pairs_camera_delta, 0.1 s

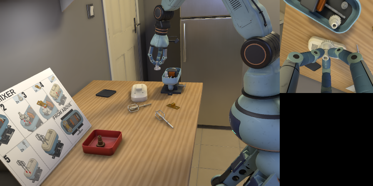R 89 -160 1380, -10 88 46, -27 42 -87, 8, tips 0 -13 146, 10 6 146, -10 6 146. Base. Camera 550, -7 -93 -37

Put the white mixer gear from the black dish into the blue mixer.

position x=+47 y=+10 z=-4 rotation rx=-0.8 ry=+0.7 rz=-1.5 grip=-8 thumb thumb_x=+0 thumb_y=+8 thumb_z=-4 index index_x=-10 index_y=-6 index_z=-6 middle middle_x=+9 middle_y=-5 middle_z=-5 | base forward=+0 left=+0 turn_left=+0.0
